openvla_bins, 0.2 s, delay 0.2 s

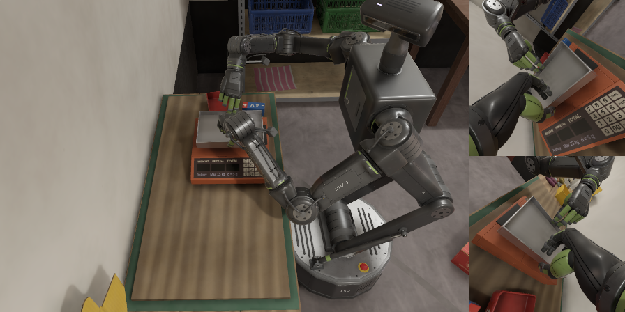R -12 -172 1320, -22 71 67, -1 68 -73, 23, tips 15 28 124, 23 65 125, 6 65 125, -10 40 66, -21 39 60. L -13 -57 1213, -23 56 79, -1 82 -58, 23, tips 15 -28 124, 24 -66 126, 7 -65 125, -10 -40 66, -21 -39 60. Base. Camera 1012, -3 -66 -75

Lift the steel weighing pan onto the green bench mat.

128 129 129 128 128 128 62 128 128 128 128 128 128 128 128 128 128 128 128 128 128 128 128 129 129 128 128 128 62 128 128 128 128 128 128 128 128 128 128 128 128 128 128 128 128 128 128
